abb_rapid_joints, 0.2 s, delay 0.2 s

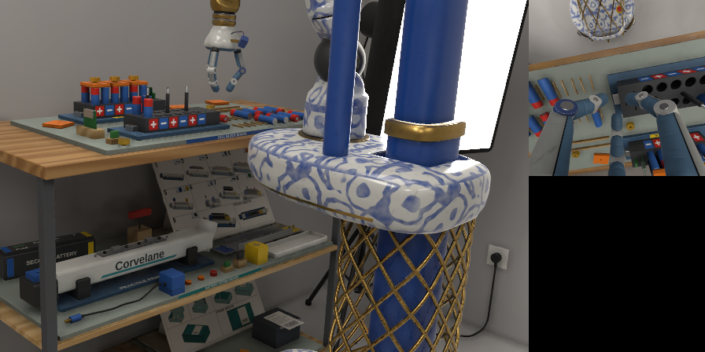R joints -61 18 -68 121 23 55 -69, 414 19 982, -1 4 -100, 65 76 2, 30, tips 0 -23 147, 20 11 147, -20 11 147. Torso joints 519. Base. Camera -839 1209 1186, 65 -72 -24, -73 -68 5
MoveAbsJ [-61.2,17.5,-67.9,121.1,22.5,55.1,-69.2], vmax, fine, tool0;
g_MoveTo 29.7;
Set_thumb [0.0,-22.8,146.7];
Set_index [19.7,11.2,146.9];
Set_middle [-19.9,11.4,146.8];
Set_torso [519.1];
Set_base [0.0,0.0,0.0];

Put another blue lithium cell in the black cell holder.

MoveAbsJ [-52.5,21.7,-74.7,127.6,28.0,50.3,-59.0], vmax, fine, tool0;
g_MoveTo 30.1;
Set_thumb [0.0,-22.5,146.7];
Set_index [19.2,11.3,146.8];
Set_middle [-19.7,10.9,146.7];
Set_base [0.1,0.0,0.0];
